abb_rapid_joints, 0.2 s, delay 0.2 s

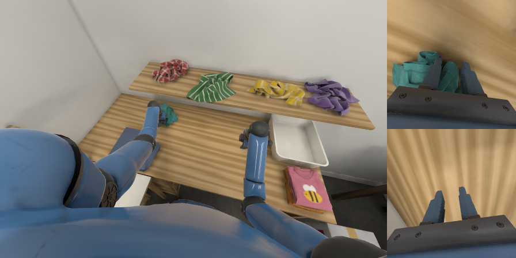R joints -5 12 109 -1 -110 -86, 529 -177 928, 20 1 -98, -98 -2 -20, 31. L joints 19 37 46 1 -73 -5, 647 410 800, 17 5 -98, -26 97 0, 39. Torso joints 696. Base. Camera 100 17 1611, 56 14 -82, 24 -97 0
T_ROB_R: MoveAbsJ [-5.3,12.4,109.0,-0.7,-109.6,-86.1], vmax, fine, tool0;
T_ROB_R: g_MoveTo 30.7;
T_ROB_L: MoveAbsJ [19.2,37.4,45.8,0.7,-73.3,-4.5], vmax, fine, tool0;
T_ROB_L: g_MoveTo 39.0;
Set_torso [695.5];
Set_base [0.0,0.0,0.0];

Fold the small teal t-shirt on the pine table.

T_ROB_L: MoveAbsJ [19.2,37.9,44.0,0.7,-71.9,-4.6], vmax, fine, tool0;
Set_base [0.0,0.1,0.0];
